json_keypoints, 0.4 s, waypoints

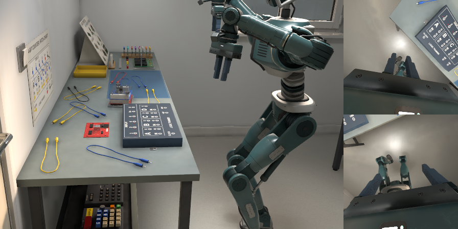R 313 -160 371, 0 0 -100, 0 -100 0, 110. L 380 431 295, 14 10 -98, 57 -82 0, 26. Base. Camera 610 1673 628, -5 -93 -36, -100 4 4
{"right": {"points": [312.9, -160.1, 491.5, 313.2, -95.0, 371.5, 313.2, -225.0, 371.4]}, "left": {"points": [363.2, 418.5, 412.8, 393.1, 411.9, 294.5, 366.5, 449.7, 294.7]}, "base": [0.0, 0.0, 0.000]}

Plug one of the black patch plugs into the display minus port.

{"right": {"points": [314.3, -159.8, 491.3, 314.3, -94.8, 371.3, 314.3, -224.8, 371.3]}, "left": {"points": [364.6, 418.8, 412.8, 394.3, 412.1, 294.4, 367.7, 450.0, 294.7]}, "base": [105.0, 6.5, 0.118]}
